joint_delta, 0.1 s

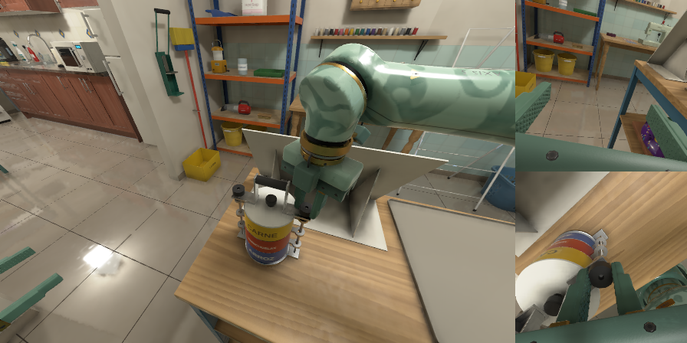R joints 124 13 -90 100 -107 111 79, 448 0 187, 0 0 -100, -47 -88 0, 25. L joints -42 4 69 118 -63 72 -107, 222 503 76, 99 -15 -7, -15 -99 -2, 110. Torso joints 203. Base. Head 18 38. Camera 210 26 448, 75 24 -62, 30 -95 0

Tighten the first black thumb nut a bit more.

R499500500499499501510475 B500500500
